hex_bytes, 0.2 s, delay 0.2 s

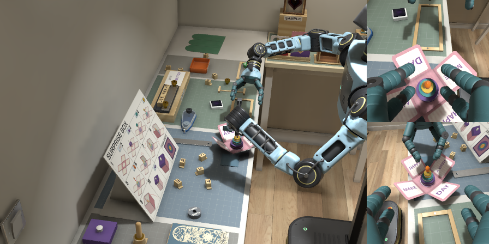R 257 1064 1707, -25 58 -78, -95 0 31, 100, tips 19 -58 131, 19 58 131, -19 58 131, -19 -59 131. L 212 1102 1559, 12 67 73, 99 0 -16, 34, tips 18 25 131, 19 -25 131, -19 -27 131, -19 26 131. Base. Camera 1208, 0 57 82, 100 0 0

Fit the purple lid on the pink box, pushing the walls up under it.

8008008008008008001BB8008008008008008008008008008008008006F88226B289F76E679B0B800800800800800800800800800800800800800800800
